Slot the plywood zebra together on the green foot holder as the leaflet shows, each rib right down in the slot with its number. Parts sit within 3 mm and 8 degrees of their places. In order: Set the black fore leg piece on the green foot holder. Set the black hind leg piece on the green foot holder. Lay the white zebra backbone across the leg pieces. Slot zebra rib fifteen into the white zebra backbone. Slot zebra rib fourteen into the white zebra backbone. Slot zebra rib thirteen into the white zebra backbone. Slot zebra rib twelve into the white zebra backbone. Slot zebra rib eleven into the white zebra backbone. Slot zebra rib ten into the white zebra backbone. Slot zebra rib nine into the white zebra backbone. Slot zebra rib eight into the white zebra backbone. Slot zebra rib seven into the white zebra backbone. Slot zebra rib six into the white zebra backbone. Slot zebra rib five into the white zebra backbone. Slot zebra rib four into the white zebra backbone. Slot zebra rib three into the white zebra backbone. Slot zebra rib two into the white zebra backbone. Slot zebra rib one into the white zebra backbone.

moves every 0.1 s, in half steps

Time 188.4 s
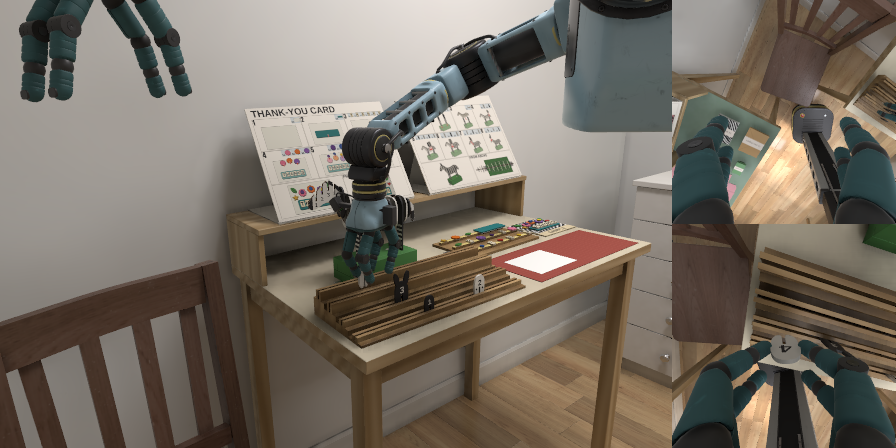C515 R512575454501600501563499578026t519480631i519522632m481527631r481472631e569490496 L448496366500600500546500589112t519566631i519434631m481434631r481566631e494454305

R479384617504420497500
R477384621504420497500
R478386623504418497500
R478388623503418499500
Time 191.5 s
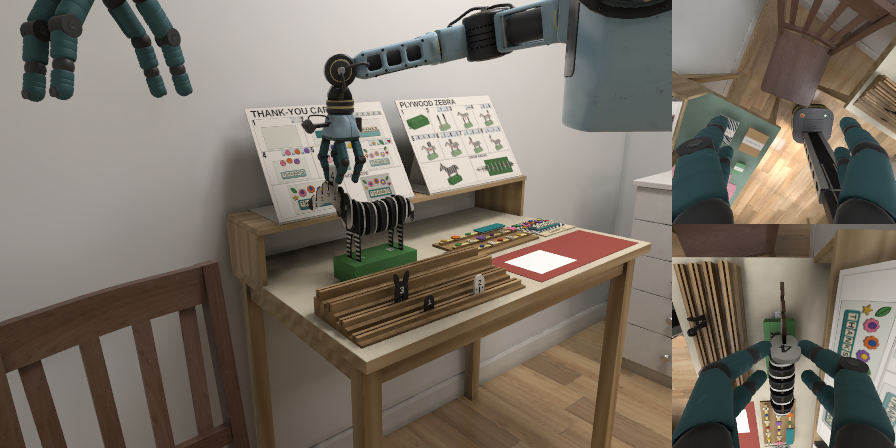C515 R500544510497600506446494584026t519480631i519522632m481527631r481472631e578475503 L448496366500600500546500589112t519566631i519434631m481434631r481566631e494454305

R503522499
R503520499
R503518499
R503518499
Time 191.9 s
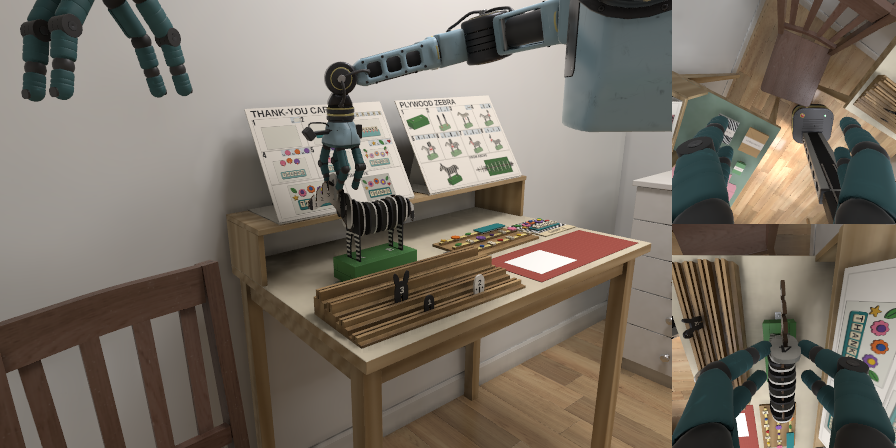C515 R500548510497600506446493584026t519480631i519522632m481527631r481472631e578476503 L448496366500600500546500589112t519566631i519434631m481434631r481566631e494454305

R503518499
R504518500
R504516500
R503514499
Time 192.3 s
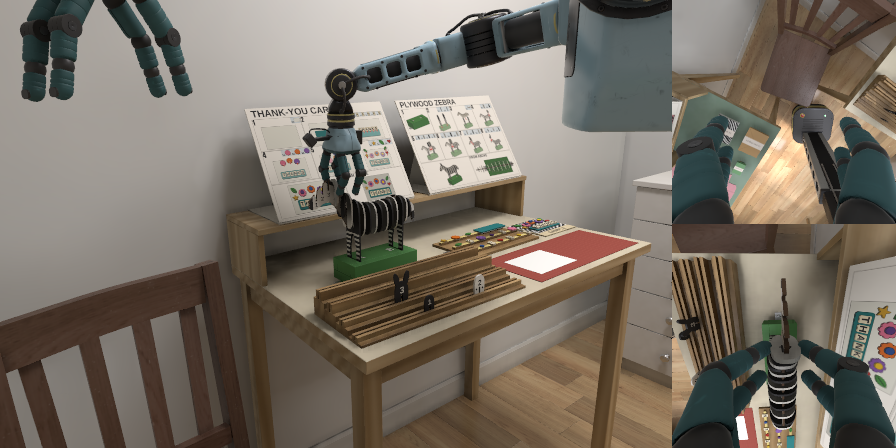C515 R500551510497600506446493584026t519480631i519522632m481527631r481472631e577478503 L448496366500600500546500589112t519566631i519434631m481434631r481566631e494454305

hold
hold
hold
hold
Rt500500501i500498499
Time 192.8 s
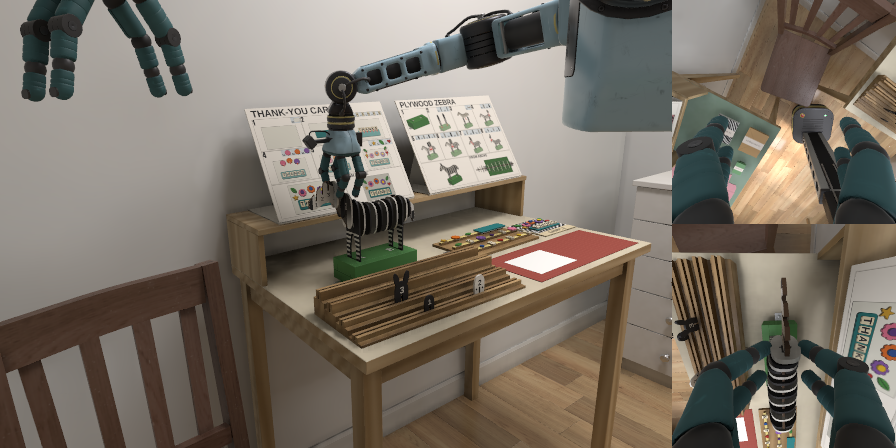C515 R500552510497600506446493584026t519480631i519522632m481527631r481472631e577478503 L448496366500600500546500589112t519566631i519434631m481434631r481566631e494454305

Rt500499500i500499500
Rt500498500i500502500m500502500r500498500
Rt500497499i500504500m500505500r500495500
Rt500497500i500504500m500502500r500498500
Rt500496500i500506499m500499500r500501500
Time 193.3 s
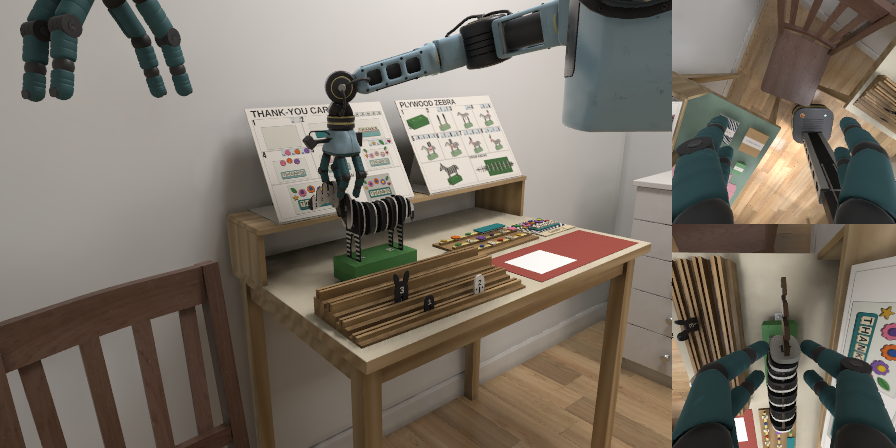C515 R500552510497600506446493584033t519477631i519526632m481530631r481470631e577478503 L448496366500600500546500589112t519566631i519434631m481434631r481566631e494454305

Rt500496500i500503499
Rt500497500m500498500r500502500
R504488497499506502500t500494500i500504499m500503500r500497499
R504468497499518502500r500497500
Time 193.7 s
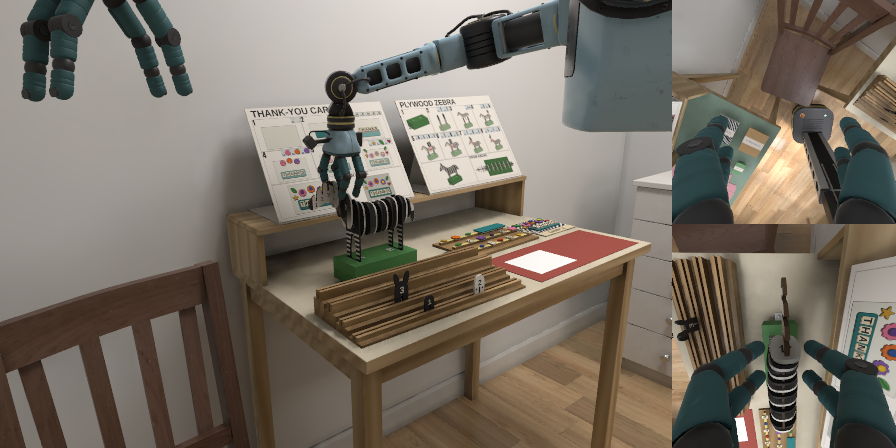C515 R500551510497600506446493584041t519472631i519529631m481529631r481471631e577478503 L448496366500600500546500589112t519566631i519434631m481434631r481566631e494454305

R509444491498534504500r500497500
R517424480496548504500
R531432457496560504500
R548462428495572506500e543478517
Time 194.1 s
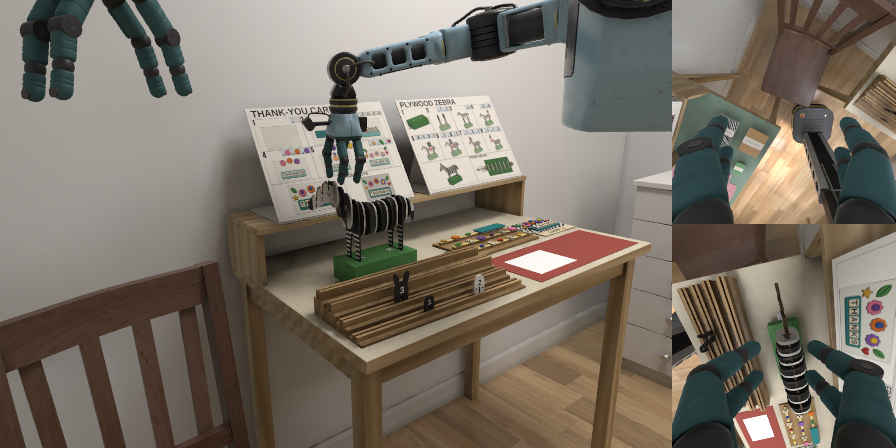C515 R502541507495600505467494594048t519468631i519532631m481532631r481468631e581474505 L448496366500600500546500589112t519566631i519434631m481434631r481566631e494454305

R560506407495578506500e545494518
R566544397495584509500e538504513
R564572400495584509500e529522508
R561590405495586509500
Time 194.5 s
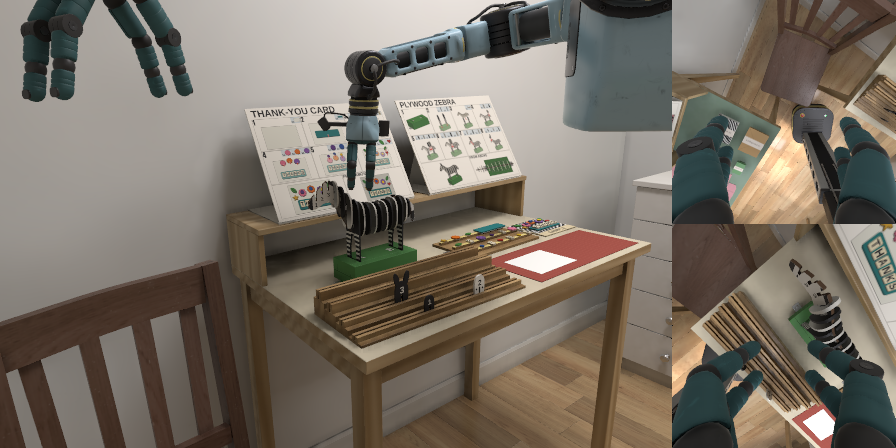C515 R512545492493600506513495599048t519468631i519532631m481532631r481468631e588474507 L448496366500600500546500589112t519566631i519434631m481434631r481566631e494454305

R558600413495584509500
R553602417497582510500
R547600425500578509500
R541592436500570509500
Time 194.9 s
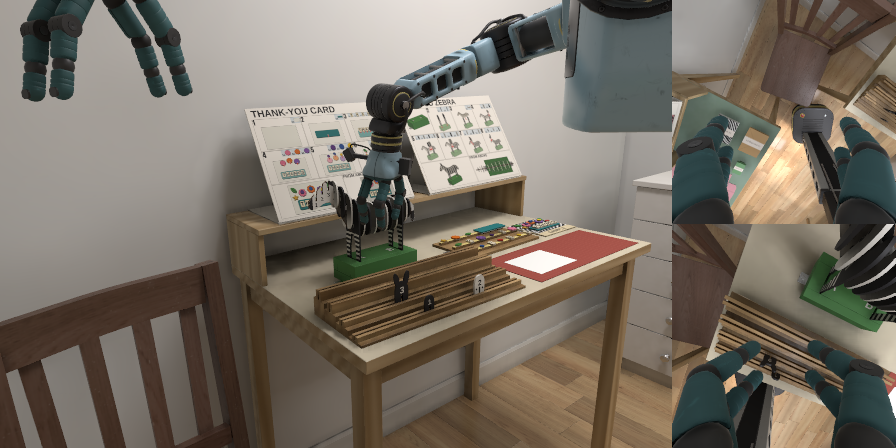C515 R520562478491599509556498583048t519468631i519532631m481532631r481468631e589481507 L448496366500600500546500589112t519566631i519434631m481434631r481566631e494454306

R533584447501562507500
R527572460501552507500
R519562471502542505500
R514550480503534504500
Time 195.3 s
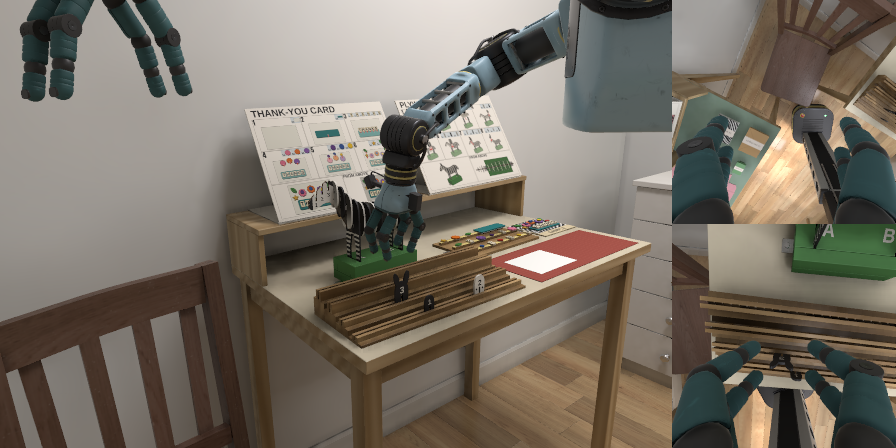C515 R525575471491599513580500560048t519468631i519532631m481532631r481468631e586488505 L448496366500600500546500589112t519566631i519434631m481434631r481566631e494454306

R510534489501522503500
R505518494502512501500
hold
R503500499500502500500
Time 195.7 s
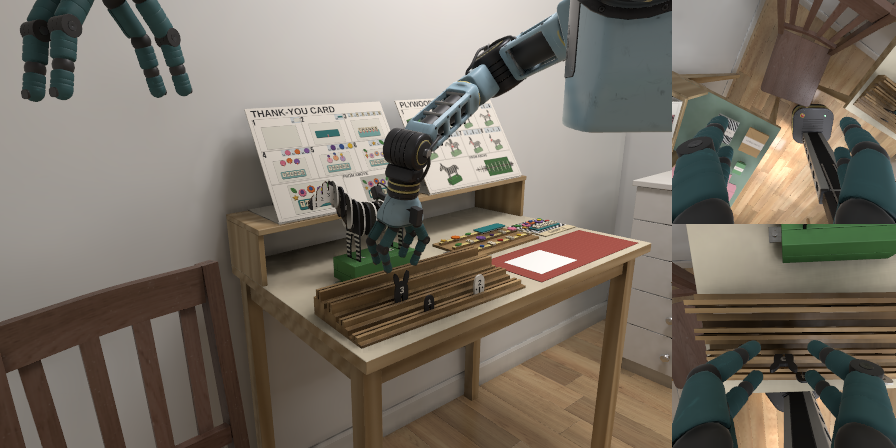C515 R525579470491599515585500552048t519468631i519532631m481532631r481468631e585491503 L448496366500600500546500589112t519566631i519434631m481434631r481566631e494454306

hold
hold
R502512501
R502524501
R502534501e488512492
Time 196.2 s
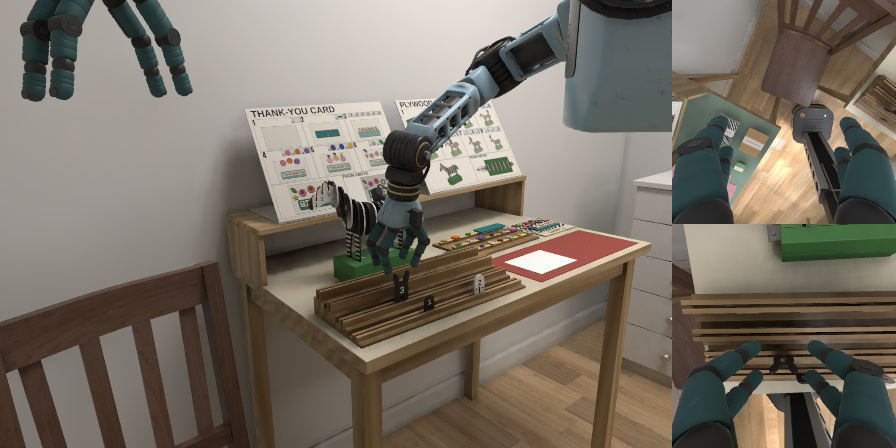C515 R525581470491599514586500552048t519468631i519532631m481532631r481468631e584492503 L448496366500600500546500589112t519566631i519434631m481434631r481566631e494454306

R503538499e487512491
R501540498
R503540499
R503536499
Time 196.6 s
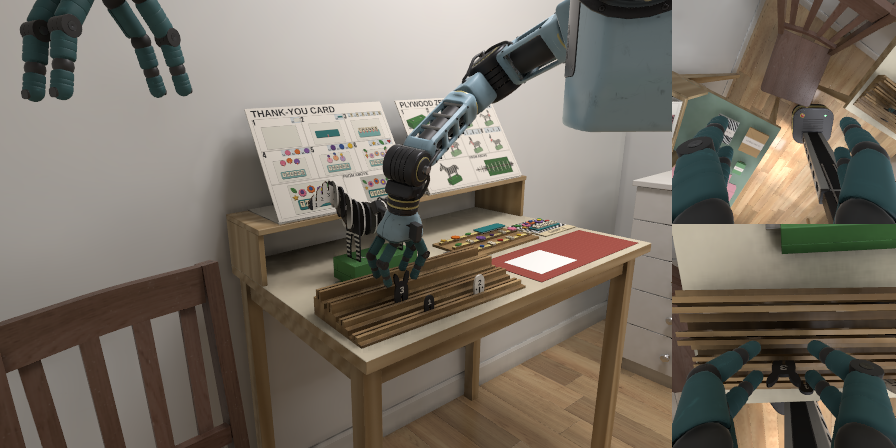C515 R525587470491599514586500552048t519468631i519532631m481532631r481468631e582494502 L448496366500600500546500589112t519566631i519434631m481434631r481566631e494454306

R503530499
R502520501
hold
hold
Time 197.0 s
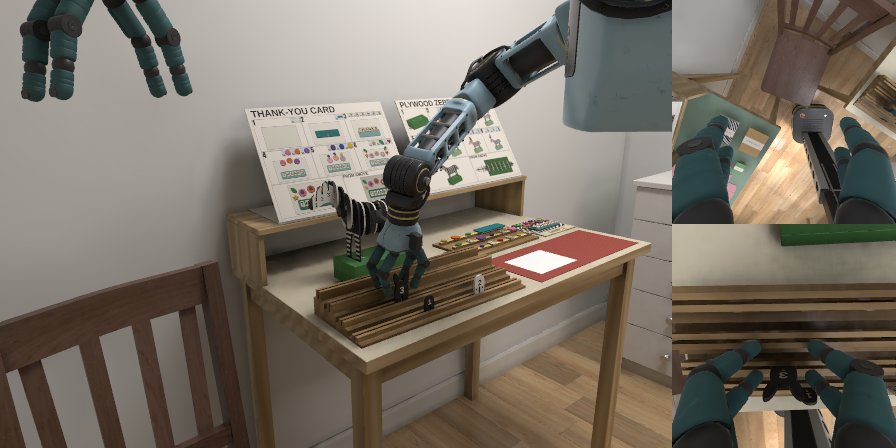C515 R525592470491599514586500552048t519468631i519532631m481532631r481468631e582496501 L448496366500600500546500589112t519566631i519434631m481434631r481566631e494454306

hold
hold
R503498499m500495500r500505500
hold
Rm500495500r500505500
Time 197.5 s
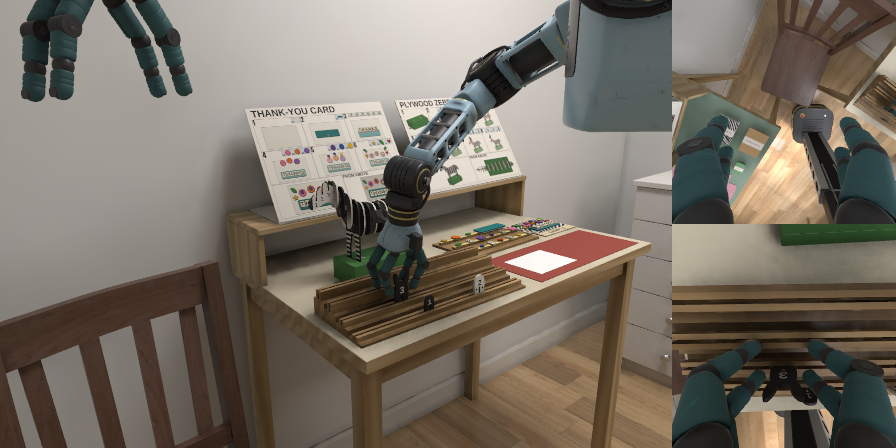C515 R525592470491599514586500552048t519468631i519532631m481528631r481472631e582496501 L448496366500600500546500589112t519566631i519434631m481434631r481566631e494454306

Rm500495500r500505500
Rm500495500r500505500
Rm500495500r500505500
Rm500495500r500505500
Rm500495500r500506499
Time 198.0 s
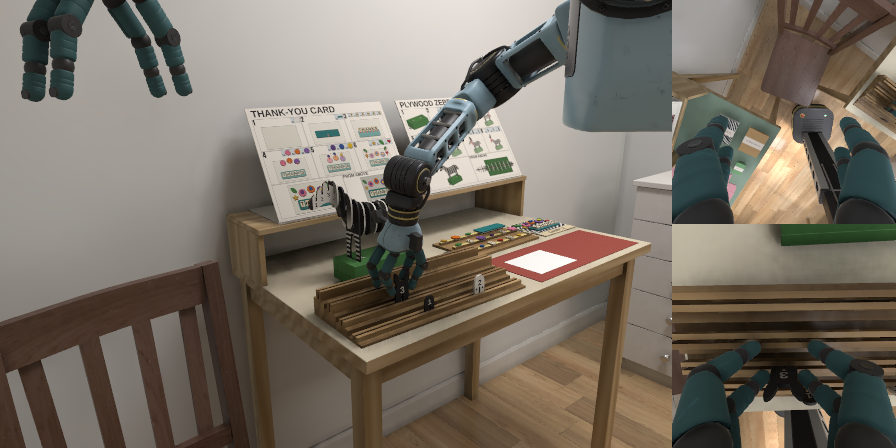C515 R525592470491599514586500552048t519468631i519532631m481524631r481476632e582496501 L448496366500600500546500589112t519566631i519434631m481434631r481566631e494454306

Rm500495500r500507499
Rm500494499r500508498
Rm500492498
Rr500508498
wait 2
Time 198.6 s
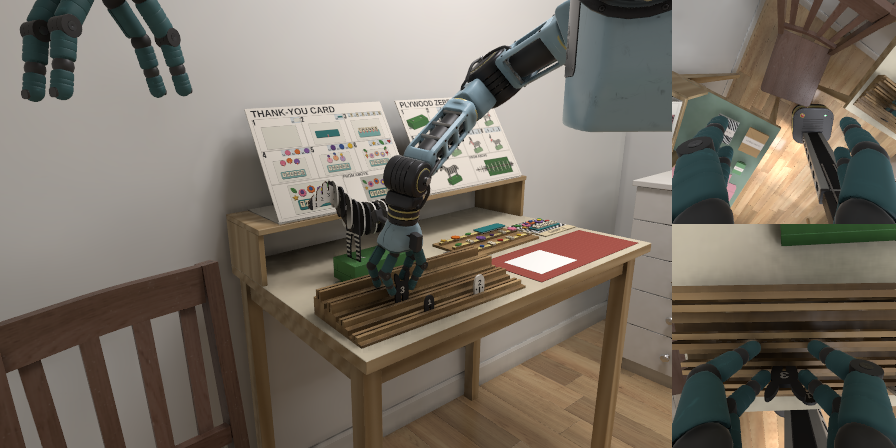C515 R525592470491599514586500552048t519468631i519532631m481524632r481477632e582496501 L448496366500600500546500589112t519566631i519434631m481434631r481566631e494454306

R503482499
R499462502500496500500
R490436511500482500500
R477420524500464500500
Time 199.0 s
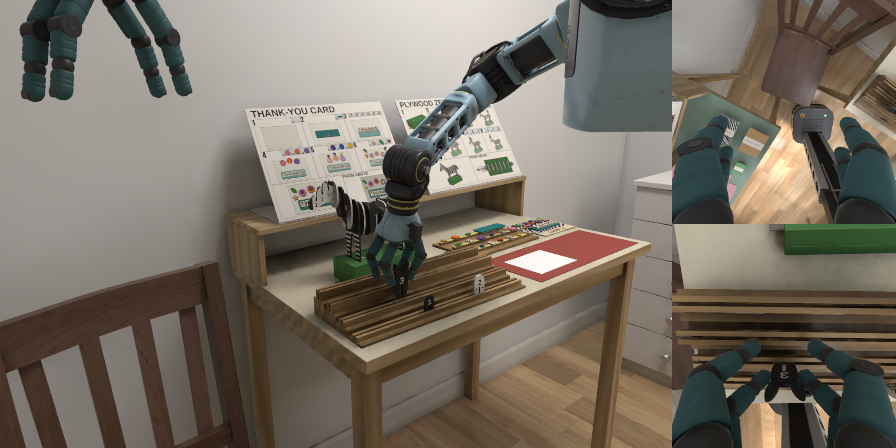C515 R524585471490599514583500556048t519468631i519532631m481524632r481477632e583494502 L448496366500600500546500589112t519566631i519434631m481434631r481566631e494454306

R460400540502442501500
R449386553502426501500
R441376560500414500500
R436372564500410500500
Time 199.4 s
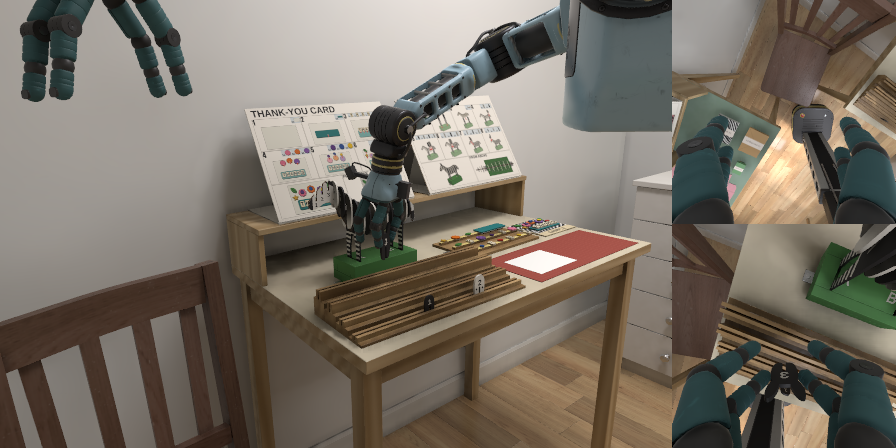C515 R516567479485599509553500585048t519468631i519532631m481524632r481477632e586484506 L448496366500600500546500589112t519566631i519434631m481434631r481566631e494454306

R431370566500408500500
R430370568502406501500e496448503
R431374566502408501500e483454498
R431380566502410501500e469462491
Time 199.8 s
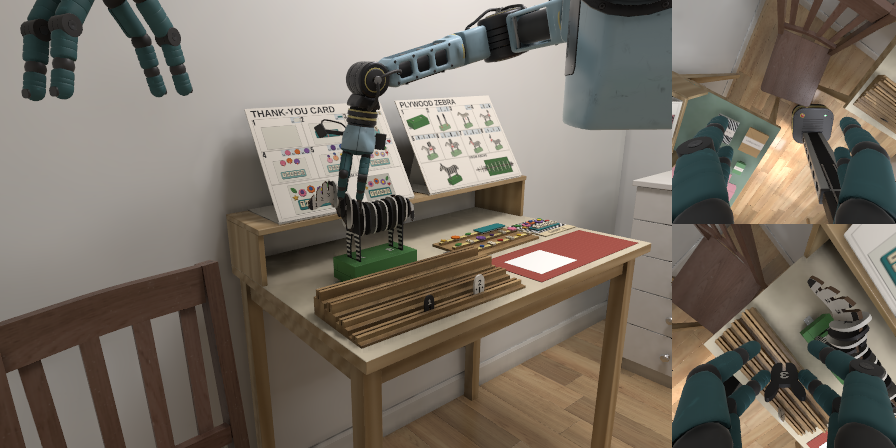C515 R504546490483598501504500600048t519468631i519532631m481524632r481477632e587475507 L448496366500600500546500589112t519566631i519434631m481434631r481566631e494454305

R433392562502418501500e458468486
R436406560502424501500
R443430554501436503500
R451456549501446503500
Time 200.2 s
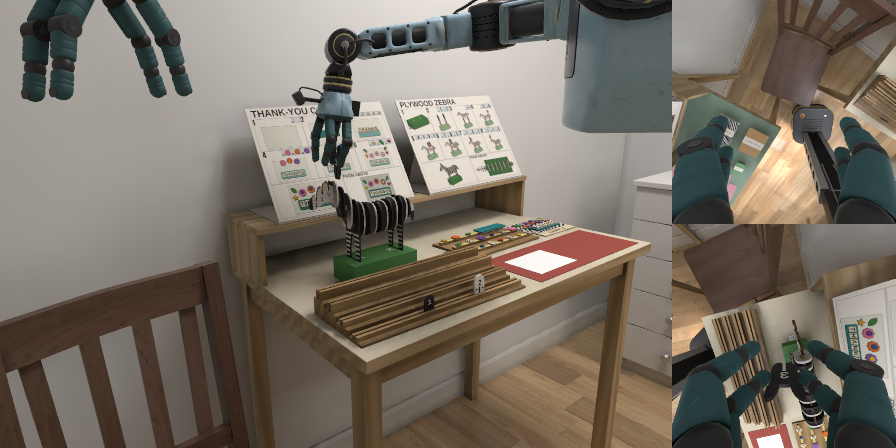C515 R493531500483598494463500593048t519468631i519532631m481524632r481477632e580471504 L448496366500600500546500589112t519566631i519434631m481434631r481566631e494454305

R464488536501458503500
R480512521502468501500
R491518509
hold
